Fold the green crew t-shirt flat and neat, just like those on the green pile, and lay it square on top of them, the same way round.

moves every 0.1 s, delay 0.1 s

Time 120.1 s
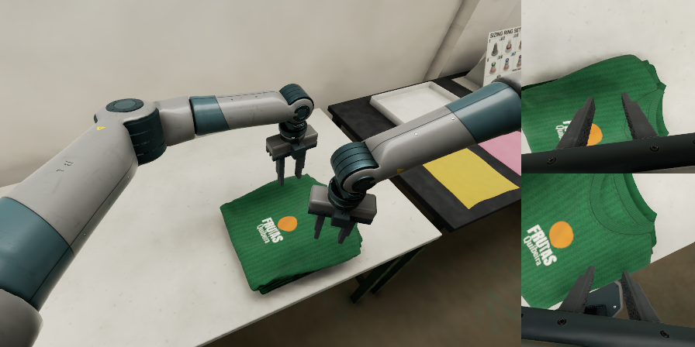C548 R541653326503600503599498483048e613544320 L521654374504600502592496539048e443576336 E500548

R512503509499477501500 L517503501500500501500
R512503510499477501500 L516503501500500501500
R511503510498477500500 L516504501500500501500
R511503511498476500500e509505494 L516504501500500501500
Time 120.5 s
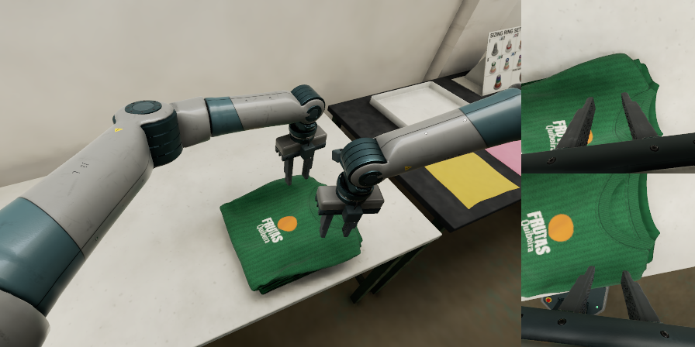C548 R545654329501600502600499509048e618545317 L526655375503600501592497539048e450577335 E500548

R512504513499477500500e513511492 L516504501500500501500
R512505513499480500500e512511493 L517504501500500501500
R512505515500484500500 L516504501500500502500
R511506516500490500500 L515503501
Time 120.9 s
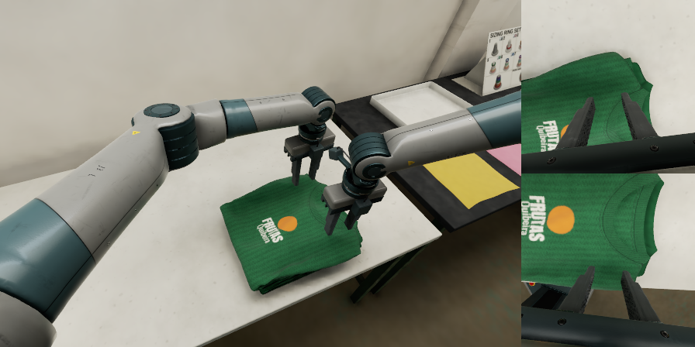C548 R549656333500600500594500533048e621548315 L532657376501600500592499539048e458577334 E500548

R508506517 L512503501500500501500
R506505515 L509502501
R504504512 L507501500500500500500
R502502508 L504500500
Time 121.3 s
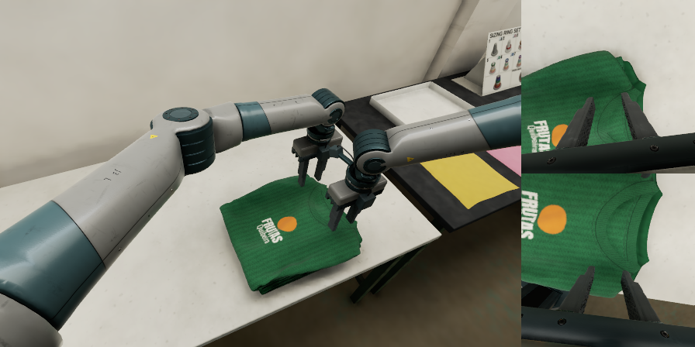C548 R552658339500600500592500539048e622549315 L536658377500600500592500539048e464578332 E500548

hold
hold
R499499499
hold
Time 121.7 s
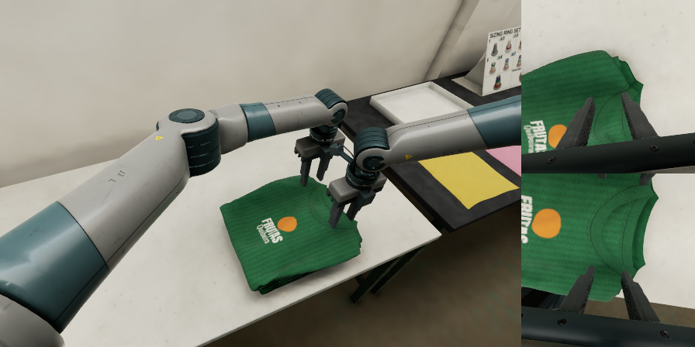C548 R553659341500600500592500539048e622549315 L537659377500600500592500539048e465578332 E500548

hold
hold
hold
R498499499 L497499498
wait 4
